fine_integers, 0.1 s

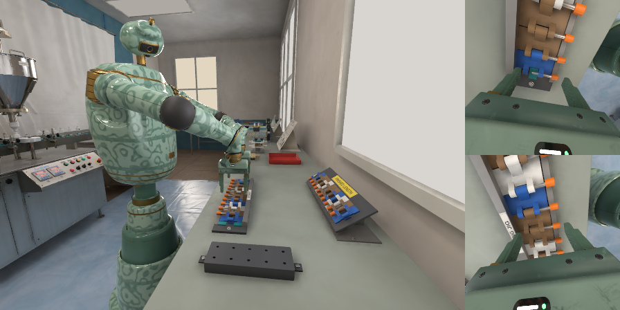R 443 -102 44, 0 0 -100, -100 0 0, 83. L 442 87 43, -1 0 -100, -100 0 1, 83. Base. Camera 555 -914 365, -14 97 -21, 99 14 -2
44325,-10226,4428,22199,-22225,-3,8329,44193,8659,4273,22139,-22237,-76,8296,0,0,0

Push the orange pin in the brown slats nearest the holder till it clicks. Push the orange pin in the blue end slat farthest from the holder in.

44265,-10326,4008,22193,-22242,2,8329,44337,8756,3954,22138,-22236,-66,8296,2,9,-1
